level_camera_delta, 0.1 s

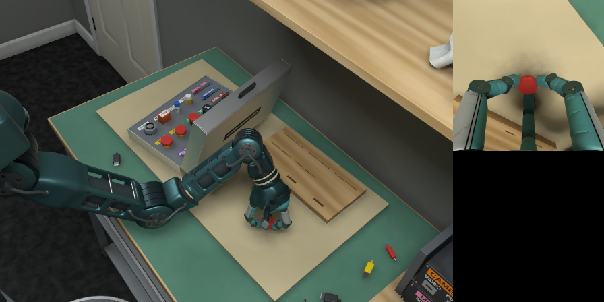R 118 997 658, 2 100 1, -76 1 65, 30, tips 0 -24 153, 19 11 153, -21 12 153. Base. Camera 1900, 1 75 67, 100 -1 0

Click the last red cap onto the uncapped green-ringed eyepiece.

R495458511504490492483t500510496i487492493m513493494 B500500500
